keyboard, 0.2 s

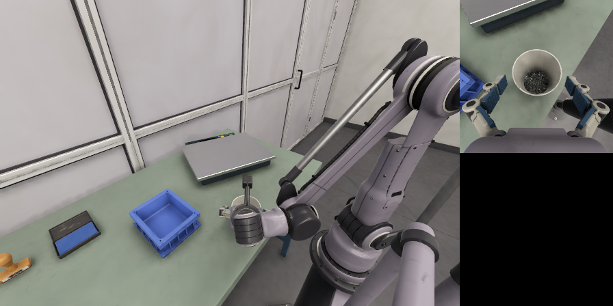R 48 452 383, 7 68 73, 100 0 -9, 106. Camera 548, 0 53 85, 100 0 0

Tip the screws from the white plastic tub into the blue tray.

> d1 f29 w14
